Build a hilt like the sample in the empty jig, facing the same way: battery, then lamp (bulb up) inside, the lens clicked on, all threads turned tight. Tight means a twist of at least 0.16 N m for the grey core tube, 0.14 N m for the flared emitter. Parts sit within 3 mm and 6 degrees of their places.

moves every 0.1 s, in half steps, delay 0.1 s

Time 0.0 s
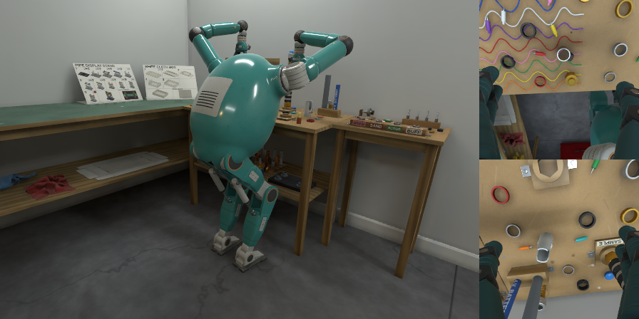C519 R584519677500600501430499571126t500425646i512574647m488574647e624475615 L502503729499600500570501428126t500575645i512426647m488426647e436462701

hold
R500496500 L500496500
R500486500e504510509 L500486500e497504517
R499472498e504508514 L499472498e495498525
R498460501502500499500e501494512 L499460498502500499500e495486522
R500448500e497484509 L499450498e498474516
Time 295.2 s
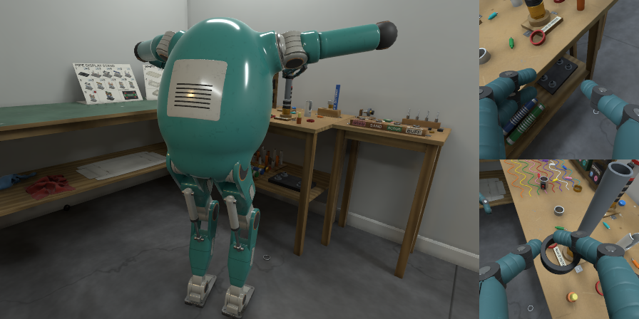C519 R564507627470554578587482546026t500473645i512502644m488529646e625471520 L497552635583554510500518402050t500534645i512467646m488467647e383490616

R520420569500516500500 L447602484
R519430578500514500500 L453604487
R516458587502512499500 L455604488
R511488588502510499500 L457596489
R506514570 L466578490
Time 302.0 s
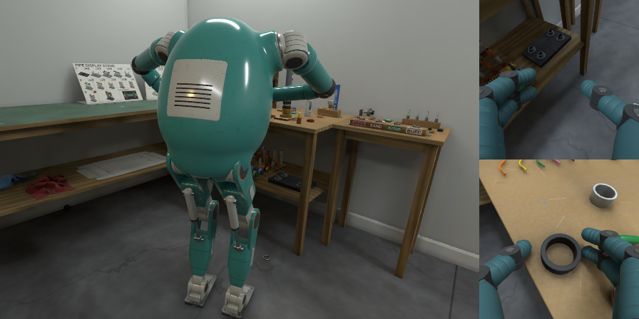C519 R527567661483554582593482531056t500460645i512532647m488533647e595521569 L478591629583555510500518402050t500534645i512467646m488467647e381505612

Rt500501500i500498500m500498500
R500500500t500503499i500494499m500493499
Rt500507498i500490498m500490498
R500496500t500511498i500490498m500489498
R500482500t500510498i500493499m500490498
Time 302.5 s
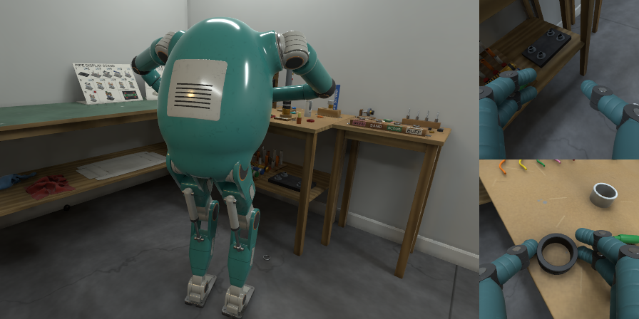C519 R527567661483554582593482531040t500468645i512524646m488526647e595521569 L478591629583555510500518402050t500534645i512467646m488467647e381505612

R500464500t500510498i500495499m500488497
R500446500t500509498m500488497e511466509
R501430502t500506499i500499500m500490498e514454512
R503410500t500504499i500502501m500491498e517442513
R503396500t500502500i500503502m500492499e517434513
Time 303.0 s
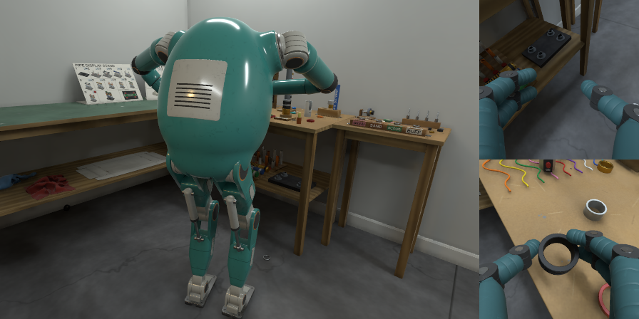C519 R527556661483554582593482531034t500471645i512516644m488527647e597514570 L478591629583555510500518402050t500534645i512467646m488467647e381505612

R503390500t500501500i500504501m500493499e514430512
R504390499m500494499e511430509
R507390500e511428505
R510388500t500502499i500502500m500495499e511428502
R514390500e510430497
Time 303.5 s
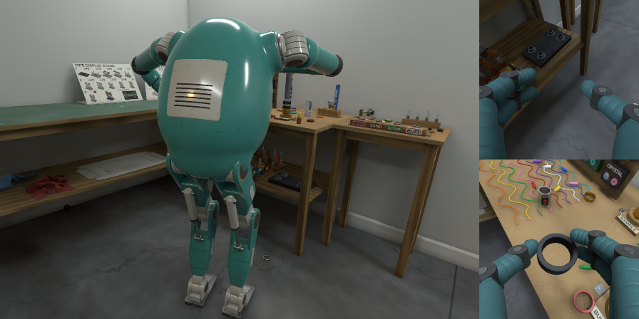C519 R528527661483554582593482531038t500468646i512520646m488526647e601496573 L478591629583555510500518402050t500534645i512467646m488467647e381504612

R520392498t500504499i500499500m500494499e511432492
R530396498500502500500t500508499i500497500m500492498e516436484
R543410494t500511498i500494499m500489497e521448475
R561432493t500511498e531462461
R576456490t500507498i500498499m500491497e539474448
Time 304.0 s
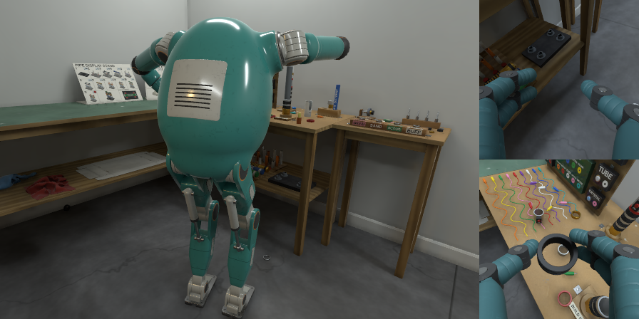C519 R535499660484554582594482530036t500470645i512518646m488526647e605479569 L478591629583555510500518402050t500534645i512467646m488467647e381505612

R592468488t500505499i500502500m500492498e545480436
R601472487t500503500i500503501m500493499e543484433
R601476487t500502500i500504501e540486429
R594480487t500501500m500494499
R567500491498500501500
